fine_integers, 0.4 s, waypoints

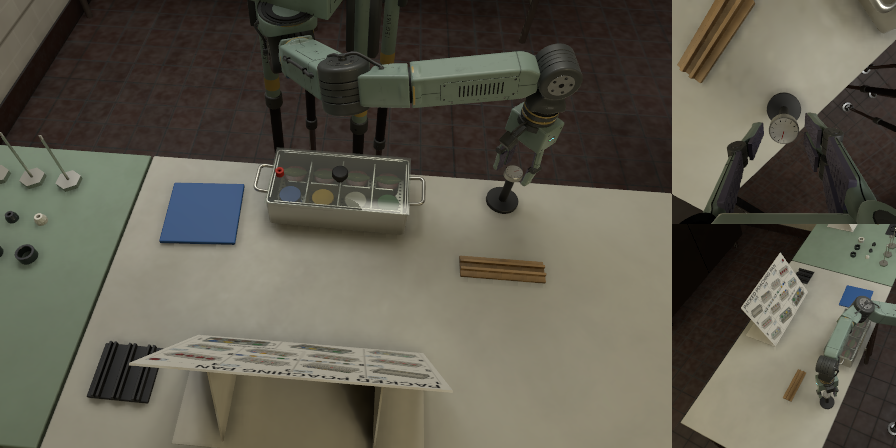R 361 578 112, 0 0 -100, -50 -87 0, 52. Base. Camera 1162 516 933, -53 -22 -82, -39 92 0
36114,57830,11246,30339,-8152,-19,5158,0,0,0

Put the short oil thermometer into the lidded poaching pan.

36115,57870,11008,30334,-8150,-28,3457,-6,5,1
